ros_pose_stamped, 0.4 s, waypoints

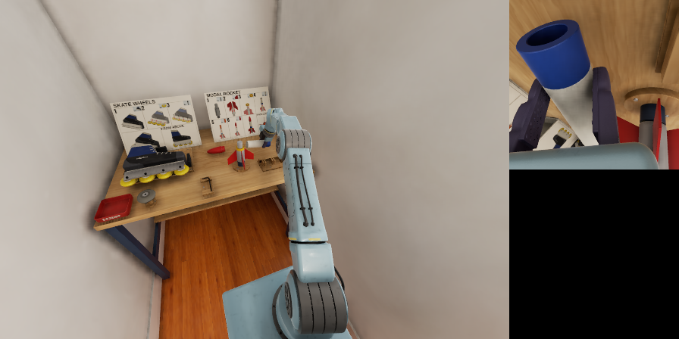R 772 -154 66, 24 18 -95, -97 0 -25, 40. Camera 20 158 616, 70 -24 -67, -32 -95 0
pose: {position: {x: 0.7725, y: -0.1538, z: 0.0658}, orientation: {x: -0.705, y: 0.692, z: -0.024, w: 0.152}}
gripper: {position: 0.0397}

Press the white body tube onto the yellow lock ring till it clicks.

pose: {position: {x: 0.7383, y: -0.0849, z: 0.1568}, orientation: {x: -0.633, y: 0.681, z: 0.166, w: 0.329}}
gripper: {position: 0.0299}
